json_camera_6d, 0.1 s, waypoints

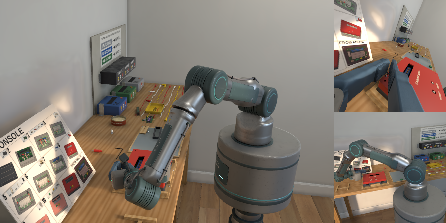R -156 184 1149, -36 -16 92, 93 -10 35, 4. Base. Camera 660, 4 -94 -35
{"arm": {"position": [-0.156, 0.184, 1.149], "rotation": [-0.036, -0.982, -0.187, 0.933, -0.101, 0.346], "gripper": 0.004}, "base": [0.000, 0.000, 0.000]}

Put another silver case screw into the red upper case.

{"arm": {"position": [-0.157, 0.189, 1.150], "rotation": [-0.038, -0.982, -0.185, 0.932, -0.101, 0.349], "gripper": 0.004}, "base": [0.000, 0.000, 0.000]}
